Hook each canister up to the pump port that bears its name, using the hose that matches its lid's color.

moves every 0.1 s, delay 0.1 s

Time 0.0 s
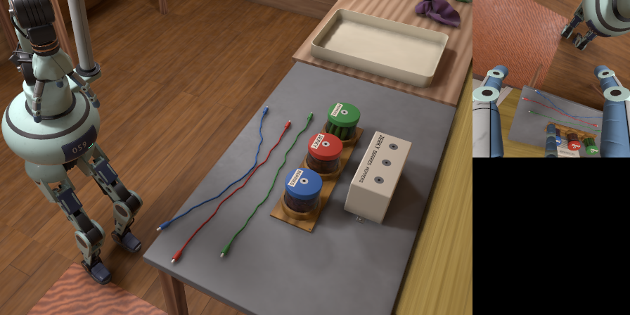C546 R392681479501600501559499581142t500418647i571541647m429541647e352614556

hold
B501501500
B505504501
B510509502
B514513503
B519517505
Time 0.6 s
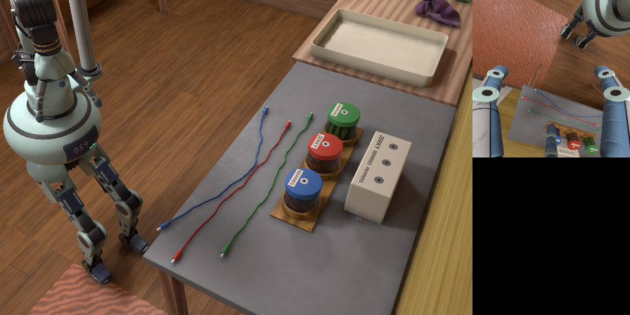C546 R395681480501600501559499581142t500418647i571541647m429541647e355614556

B523521506
B527525506
B530528507
B533530508
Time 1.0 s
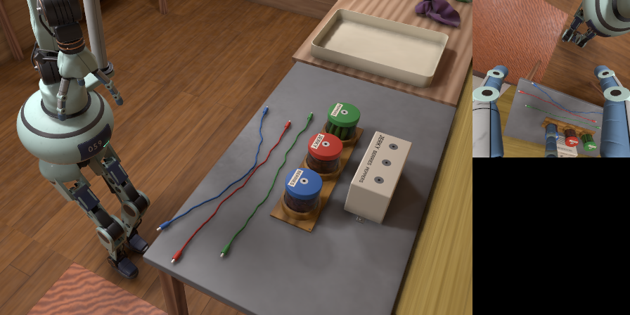C546 R409681482501600501558499582142t500418647i571541647m429541647e368614558

B536532508
B538534508
B540536509
B541538510
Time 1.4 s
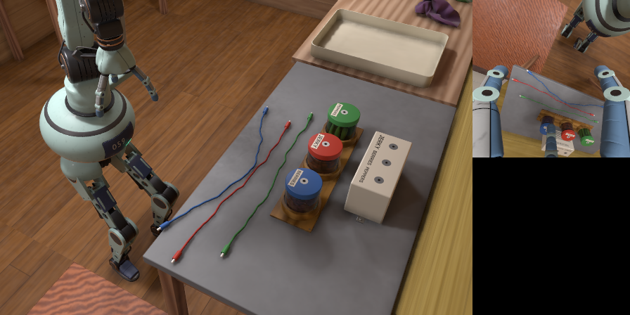C546 R432681485501600501556499583142t500418647i571541647m429541647e389614560

B541538510
B541538510
B541537509
B541537509
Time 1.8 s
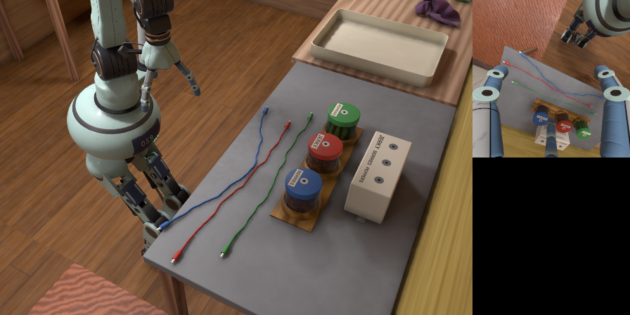C546 R459681491501600501553499585142t500418647i571541647m429541647e413614564

B539535509
B537534509
B534531508
B531528507
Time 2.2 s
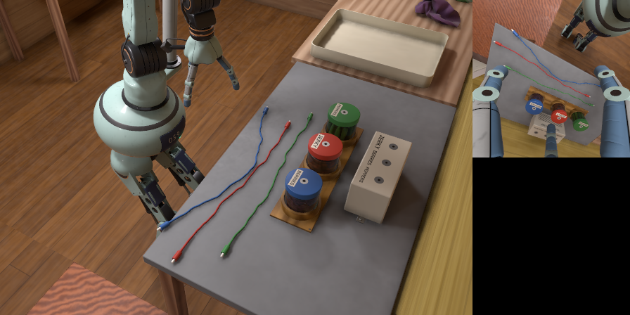C546 R484681496501600501551499586142t500418647i571541647m429541647e436614568

B528525506
B524522505
B520518505
B515514504
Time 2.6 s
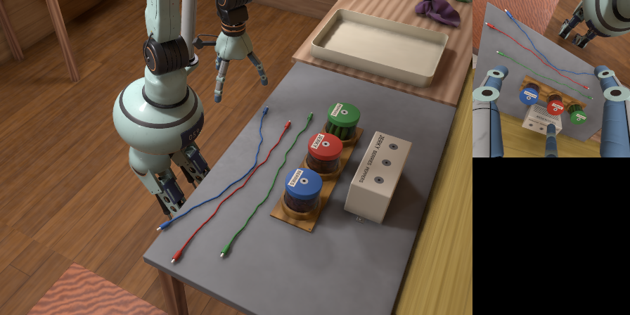C546 R502681501500600501549499587142t500418647i571541647m429541647e452614572

B511510503
B507506501
hold
hold
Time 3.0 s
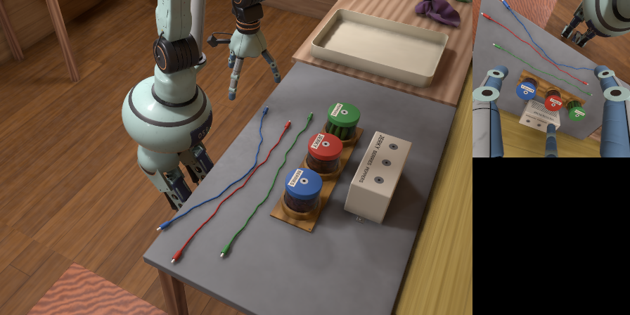C546 R509681503500600501548499588142t500418647i571541647m429541647e459614573

hold
hold
hold
hold
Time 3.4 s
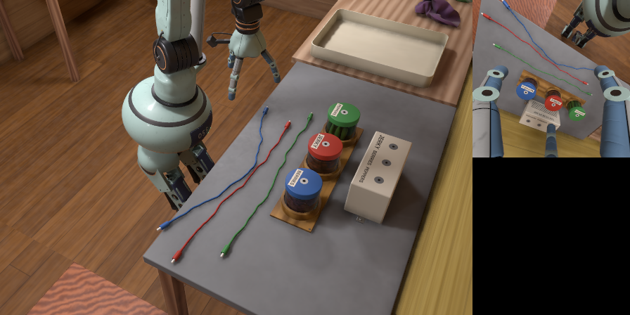C546 R509681503501600501548499588142t500418647i571541647m429541647e459614573

hold
R502503503501501500500t500502500i498499500m502499500
R505506507502502499500t500512500i490494500m510494500
R509512512503504499500i490494500m510494500
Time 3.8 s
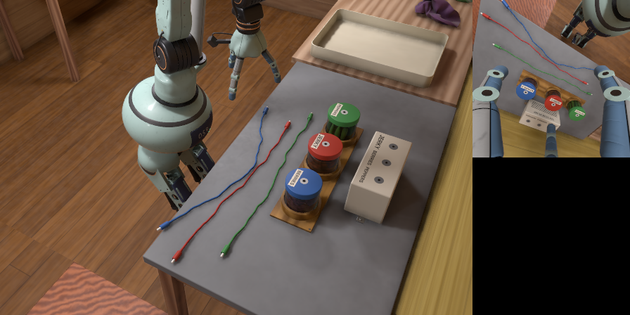C546 R510682504501600502549498587142t500420647i569540647m431540647e459614573

R512516516504505499500t500510499i491495499m509495499
R515519518506506499500t500506499i491495499m509495499
R516520520507507498500t500505500i490495500m510495500
R515520520506507498500t500505500i489494500m511494500
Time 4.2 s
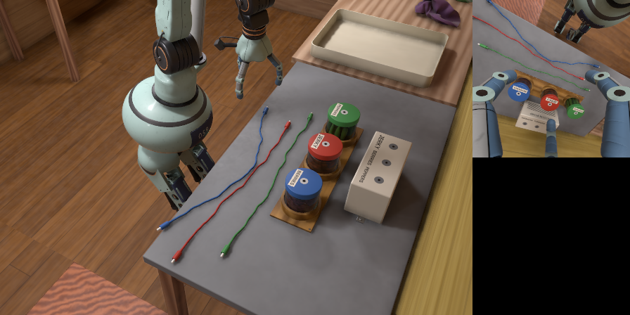C546 R515689511503600509556491582113t500434646i555532646m445532646e460614572

R515520520506507498500t500507500i489494500m511494500
R515520519506507499500t500508500i490494500m510494500
R515520519506507499500t500509500i490494500m510494500
R515520519507506499500t500509500i490494500m510494500
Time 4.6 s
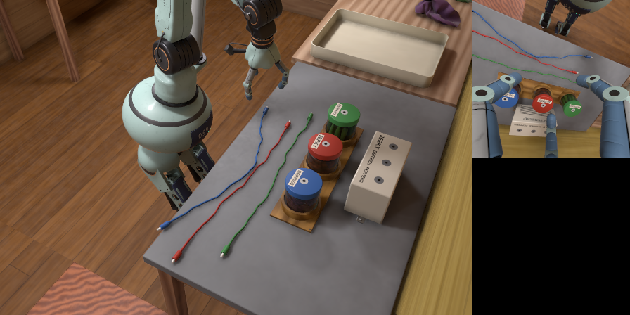C546 R521696519505599516563484576091t500441646i544526647m456526647e461614570

R515521519507506499500t500509500i490494500m510494500
R515521519507507499500t500508500i490494500m510494500
R515520520507507499500t500512500i490494500m510494500
R515520519506507499500t500512500i490494500m510494500
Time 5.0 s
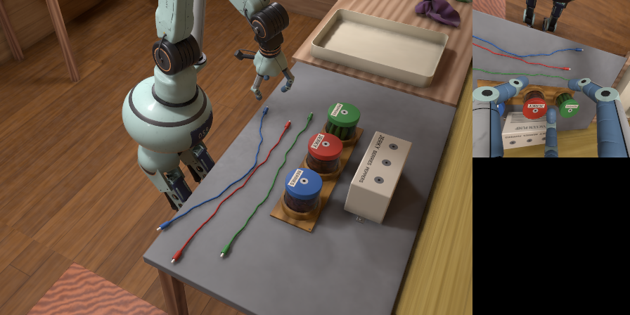C546 R528706527508596525570476567065t500452646i532519647m468519647e464614567

R515521519506507500500t500512500i491495500m509495500
R515521519507506500500t500512500i495497500m505497500
R515522519507506500500t500512500i497498500m503498500
R515521518507506500500t500502499i495497498m505497498
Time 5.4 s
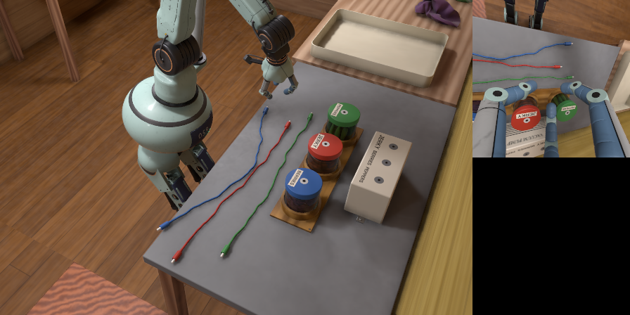C546 R535715536511594534577471557039t500468647i522513647m478513647e469615564

R515521518507506500500t500510496i484491493m516491493
R514521518507507500500t500504499i496498498m504498498
R515521519507507500500t500512496i489494494m511494494
R515521518507506501500t500499503i508505504m492505504
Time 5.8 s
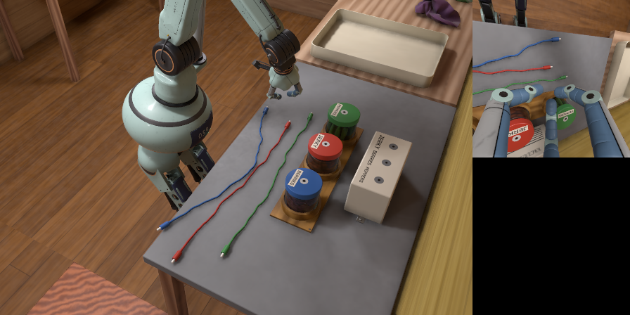C546 R541724545514590542582466546017t500478644i512507643m488507643e475618559

R515523518507506501500t500500501i501500501m499500501
R514523517507506501500t500495503i509505505m491505505
R514522518507506501500i506503502m494503502
R514522517507506501500t500498501
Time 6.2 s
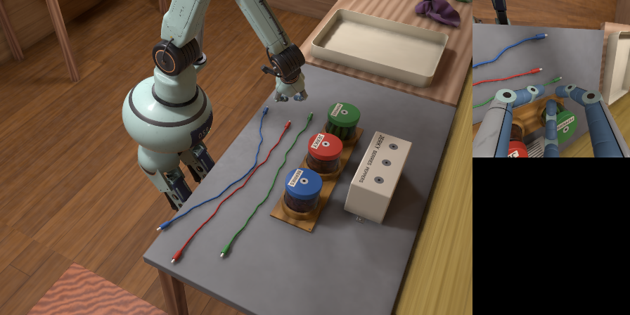C546 R548734553516585550587463534021t500479646i515509645m485509645e484621555

R515523517507506501500
R514523516507505501500
R514524516507505502500
R514524516507505502500
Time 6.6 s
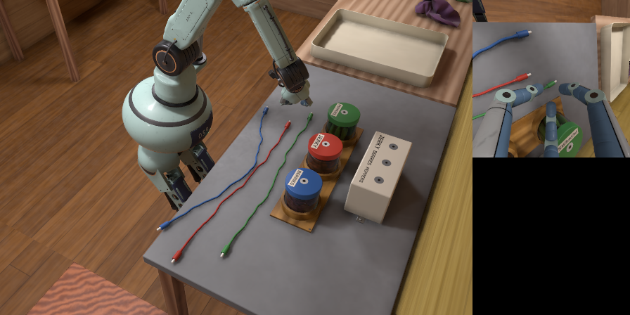C546 R554743560519580557590462523030t500477647i520511646m480511646e494627551

R513523514507505501500
R511522512507505501500
R510520509506505502500
R509518507504504502500
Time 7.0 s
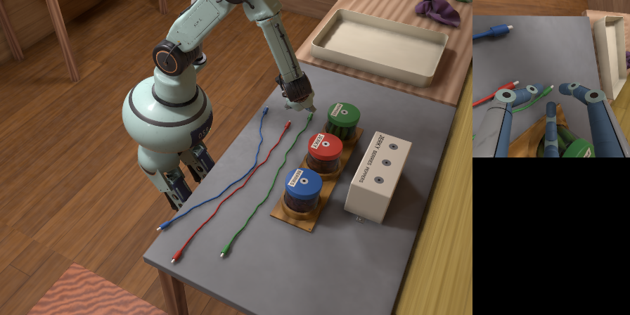C546 R560753567521574564592463512030t500477647i520511646m480511646e505634547

R507516506503502501500
R504511504502501500500
R502507502501501500500
R501503501
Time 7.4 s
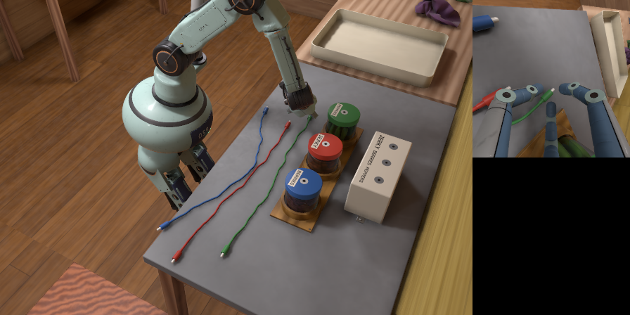C546 R563760569522571567593465507030t500477647i520511646m480511646e511640545

hold
hold
R506507501500502500500
R511514502500503500500
